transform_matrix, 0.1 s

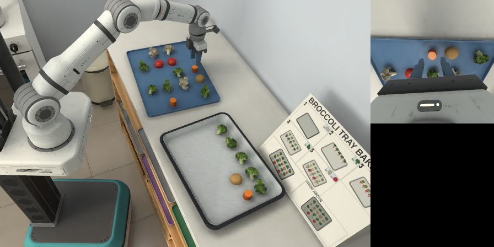R 594 449 74, 0 0 -100, 42 -91 0, 43. Base. Camera 514 -705 1030, 3 63 -78, 100 0 4
matrix: 0.907 0.422 0.000 0.594 0.422 -0.907 0.002 0.449 0.000 -0.002 -1.000 0.074; gripper: 0.043
base: 0.000 0.000 0.000

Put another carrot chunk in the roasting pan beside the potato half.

matrix: 0.907 0.422 0.000 0.594 0.422 -0.907 0.003 0.449 0.001 -0.002 -1.000 0.065
